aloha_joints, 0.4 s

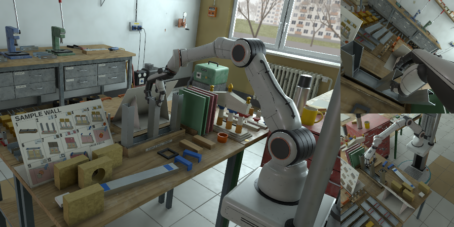R joints 16 38 72 1 40 -28, 818 -175 245, 0 0 -100, 99 -10 0, 43, tips 21 32 176, 34 97 178, 9 97 178, -15 61 79, -31 60 72. Torso joints 524. Base. Camera -141 936 759, 56 -74 -36, -77 -63 9
[0.285, 0.663, 1.250, 0.011, 0.697, -0.485, 0.32, 0.021, 0.032, 0.176, 0.034, 0.097, 0.178, 0.009, 0.097, 0.178, -0.015, 0.061, 0.079, -0.031, 0.060, 0.072, 0.524, 0.000, 0.000, 0.000]

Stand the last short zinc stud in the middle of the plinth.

[0.285, 0.663, 1.253, 0.012, 0.695, -0.484, 0.36, 0.021, 0.029, 0.176, 0.034, 0.101, 0.178, 0.009, 0.101, 0.178, -0.015, 0.062, 0.079, -0.031, 0.060, 0.072, 0.524, 0.000, 0.000, 0.000]
